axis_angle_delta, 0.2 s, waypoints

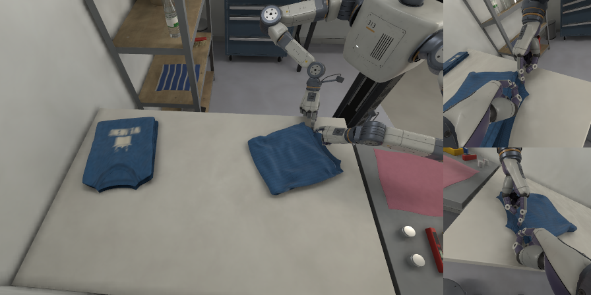R 362 30 807, -13 16 -98, 78 63 0, 0, tips 32 78 94, 29 110 121, 6 41 64, -10 38 59, -22 37 55. L 399 170 822, -18 -10 -98, -48 88 0, 0, tips 33 -78 95, 29 -110 121, 6 -40 64, -10 -38 59, -22 -37 55. Base. Camera 1064 439 1641, -24 -48 -84, -88 48 -2

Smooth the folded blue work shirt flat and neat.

right position: 0.0 0.0 -0.1; thumb: 0.0 0.0 0.0; index: 0.0 -0.1 0.0; middle: 0.0 0.0 0.0; ring: 0.0 0.0 0.0; little: 0.0 0.0 0.0
left position: 0.0 0.0 -0.2; thumb: 0.0 0.0 0.0; index: 0.0 0.0 0.0; middle: 0.0 0.0 0.0; ring: 0.0 0.0 0.0; little: 0.0 0.0 0.0
